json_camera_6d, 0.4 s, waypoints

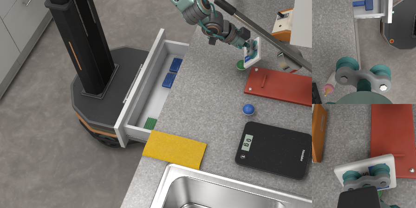R 341 -189 1688, 81 41 42, -11 81 -57, 0. L 108 -494 1758, 12 60 79, -77 -44 46, 40. Camera 1407, -14 -57 -81
{"right": {"position": [0.341, -0.189, 1.688], "rotation": [0.577, -0.417, -0.702, -0.112, 0.812, -0.574], "gripper": 0.000}, "left": {"position": [0.108, -0.494, 1.758], "rotation": [-0.621, 0.665, -0.415, -0.774, -0.439, 0.456], "gripper": 0.040}}

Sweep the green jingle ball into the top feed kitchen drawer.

{"right": {"position": [0.372, -0.170, 1.709], "rotation": [0.527, -0.436, -0.730, -0.119, 0.812, -0.571], "gripper": 0.000}, "left": {"position": [0.109, -0.494, 1.758], "rotation": [-0.621, 0.664, -0.415, -0.774, -0.440, 0.455], "gripper": 0.040}}
